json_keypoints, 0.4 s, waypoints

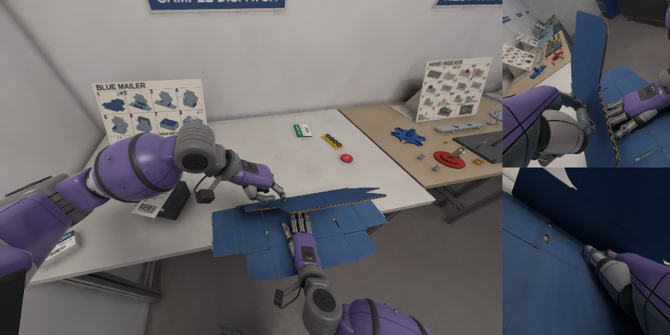R 352 -80 807, 42 5 -91, 90 11 42, 30, tips 56 104 75, 27 143 97, 4 154 101, -18 145 97. L 367 47 1000, 2 -6 -100, -43 90 -6, 0, tips 33 -78 94, 28 -111 121, 5 -40 64, -10 -37 58. Base. Head 12 47. Camera 132 17 1381, 67 14 -73, 21 -98 0
{"right": {"points": [301.4, -86.4, 915.7, 329.4, -82.7, 796.4, 374.4, -77.3, 817.6], "thumb": [56.2, 103.6, 74.6], "index": [26.7, 143.5, 96.7], "middle": [4.3, 153.9, 101.5], "ring": [-17.7, 144.9, 97.4]}, "left": {"points": [365.4, 53.8, 1119.5, 363.1, 55.9, 999.1, 371.7, 37.9, 1000.3], "thumb": [32.9, -77.9, 94.3], "index": [28.3, -110.6, 121.0], "middle": [5.5, -39.8, 64.1], "ring": [-9.5, -37.2, 58.3]}, "base": [0.0, 0.0, 0.000], "head": [0.211, 0.822]}

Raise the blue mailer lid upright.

{"right": {"points": [302.3, -85.6, 909.3, 332.2, -81.8, 791.8, 364.6, -77.7, 805.6], "thumb": [56.2, 103.3, 74.5], "index": [27.8, 138.0, 102.5], "middle": [6.3, 144.9, 110.5], "ring": [-16.8, 138.9, 103.8]}, "left": {"points": [382.5, 67.9, 1041.4, 382.7, 66.5, 921.0, 391.8, 48.8, 922.9], "thumb": [32.9, -78.0, 94.5], "index": [28.8, -109.3, 121.2], "middle": [5.4, -39.8, 64.0], "ring": [-9.5, -37.2, 58.2]}}
